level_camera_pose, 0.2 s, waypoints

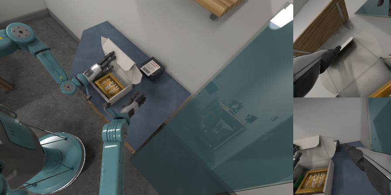R -18 589 274, -39 64 66, 90 12 42, 29, tips 55 104 74, 26 143 97, 5 153 102. L -112 617 471, 60 53 59, -38 85 -37, 26, tips 56 -104 74, 26 -139 102, 4 -150 106. Base. Camera 735, 14 88 45, 99 -16 0
R496647319461564566590512542029t500500500i500500500m500500500 L472654368560553559462585463026t500500500i500500500m500500500 B500500500

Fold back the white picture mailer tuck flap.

R496647319461564566590512542030 L469650365556561556457579457024t500501500i500502502m500501501
